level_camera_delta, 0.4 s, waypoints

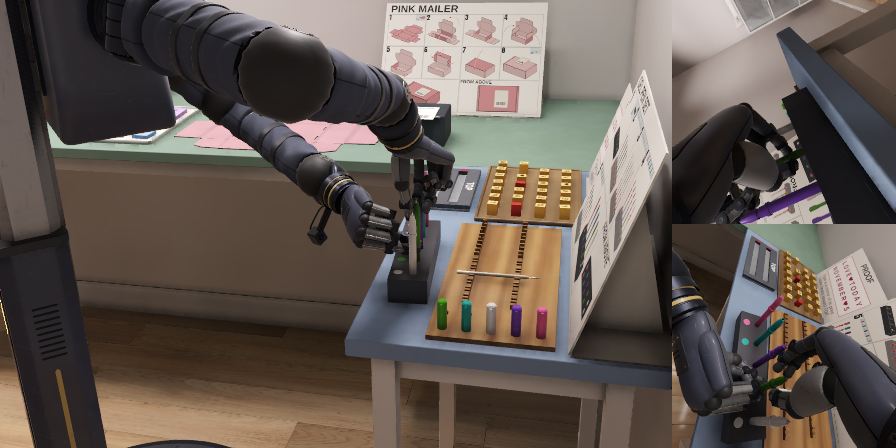R 99 486 1184, 0 100 -1, 59 1 81, 19, tips 15 30 125, 24 64 125, 6 65 125, -10 40 66, -22 38 59. L 95 549 1184, 93 26 -27, 28 0 96, 0, tips 17 -36 124, 17 -56 126, 6 -45 63, -10 -43 56, -22 -42 51. Base. Camera 615, -2 39 92, 100 5 0

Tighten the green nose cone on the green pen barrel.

R501500500500443500501t500500499i500500500m500500500r500500500l501500499 L499499501t504480492i504519492m500500500r500500500l500500500 B500500500
